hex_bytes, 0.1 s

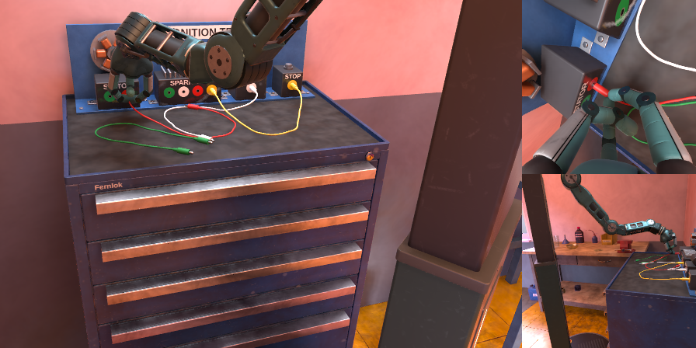R -288 410 1137, -20 91 37, 21 40 -89, 14, tips 0 30 106, 7 4 149, -7 4 148. Base. Camera 1418, 2 47 88, 100 -5 0

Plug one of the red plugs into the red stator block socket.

8047E180C800800800E85800800800800800800800800800800800800
